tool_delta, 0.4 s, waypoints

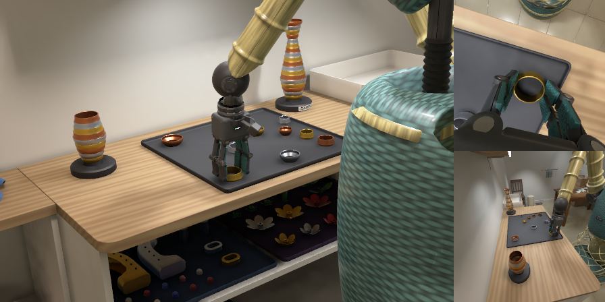R -24 636 1486, -5 100 7, -83 0 -56, 53. Camera 669, -2 37 93, 100 5 0

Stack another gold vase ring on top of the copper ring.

R484510455500500498498
